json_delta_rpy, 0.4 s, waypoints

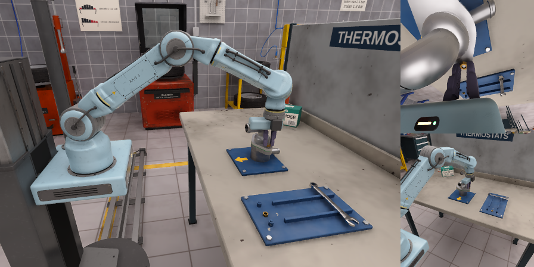R 685 -145 99, 0 0 -100, 98 -18 0, 12. Base. Camera 312 -816 440, 17 90 -39, 98 -19 0

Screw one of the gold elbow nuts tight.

{"arm": {"position": {"x": 0.2, "y": 1.0, "z": -1.0}, "grip": 0.37}}
